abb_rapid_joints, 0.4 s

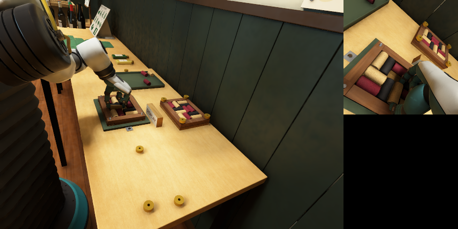R joints -45 33 121 -5 -69 87, 183 -396 42, -8 14 -99, 50 -85 -16, 28, tips 15 17 124, 16 74 125, 6 45 63, -10 43 56, -22 42 51. Torso joints 442. Base. Camera -441 -584 430, 85 -4 -53, 4 -99 15
MoveAbsJ [-44.6,33.1,121.4,-5.3,-69.1,86.6], vmax, fine, tool0;
g_MoveTo 27.5;
Set_thumb [15.5,17.2,124.4];
Set_index [15.5,74.4,125.4];
Set_middle [6.0,45.1,63.1];
Set_ring [-10.2,43.0,55.9];
Set_little [-22.0,42.0,51.0];
Set_torso [442.5];
Set_base [0.0,0.0,0.0];

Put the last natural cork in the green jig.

MoveAbsJ [-44.4,32.8,121.0,-5.5,-68.9,86.3], vmax, fine, tool0;
g_MoveTo 13.7;
Set_thumb [16.0,19.1,123.9];
Set_index [15.5,72.4,124.9];
Set_middle [6.0,45.2,63.1];
Set_ring [-10.3,43.3,55.6];
Set_little [-21.2,41.3,50.9];
Set_base [0.1,0.0,0.0];
